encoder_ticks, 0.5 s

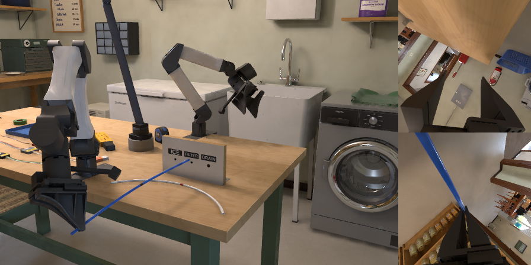R joints -45 13 117 11 82 55, 409 -567 849, 54 -35 -77, 82 -2 58, 5. L joints -45 -34 143 38 36 -28, 286 350 920, 80 -34 -49, 18 92 -34, 75. Camera 1026 -972 1239, -58 77 -26, 80 61 0
1535,2195,3383,2168,2986,2677,5,1531,1658,3675,2484,2458,1730,75

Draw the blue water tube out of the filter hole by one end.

1562,2281,3285,2171,2899,2604,0,1531,1658,3675,2484,2458,1730,75
